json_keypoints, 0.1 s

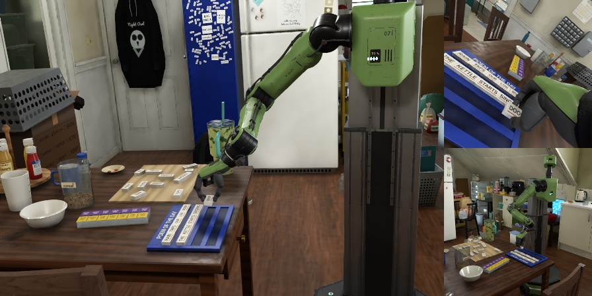R 316 -519 63, 0 -12 -99, 21 -97 12, 21, tips 15 28 124, 23 64 125, 6 64 125, -10 43 56. Base. Camera 1644 71 653, -89 -36 -28, -35 93 -7
{"arm": {"points": [316.2, -504.7, 181.9, 311.8, -498.7, 60.3, 320.5, -539.0, 65.1], "thumb": [14.8, 27.8, 123.9], "index": [23.4, 64.2, 125.1], "middle": [5.9, 64.3, 125.0], "ring": [-10.1, 42.9, 55.7]}, "base": [0.0, 0.0, 0.000]}

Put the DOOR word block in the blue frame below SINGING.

{"arm": {"points": [315.1, -506.5, 170.7, 312.9, -505.5, 50.0, 318.5, -531.4, 52.6], "thumb": [16.2, 39.9, 120.4], "index": [22.7, 58.6, 123.3], "middle": [6.4, 59.0, 122.9], "ring": [-10.0, 42.5, 56.0]}}
